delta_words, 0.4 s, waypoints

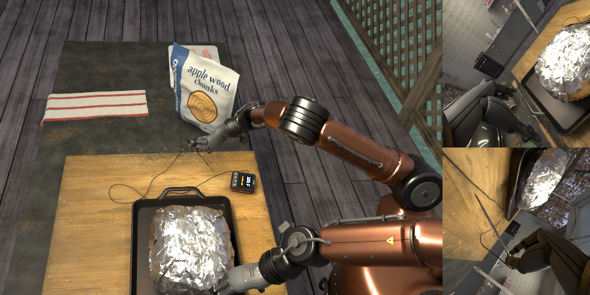R -5 922 896, -87 40 29, -31 1 -95, 0, tips 13 31 104, 14 46 105, 6 38 53, -8 36 47. L 112 844 398, 0 100 0, 99 0 12, 81, tips 13 10 103, 18 -89 104, 3 -89 105, -11 -90 102. Camera 1075, 6 72 69, 100 -9 0

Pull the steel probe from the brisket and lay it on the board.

R left 26 down 48 away 8 tipnear 6 ccw 1 tipright 18 open 1t501510497i502490496m500500500r500500500 L right 0
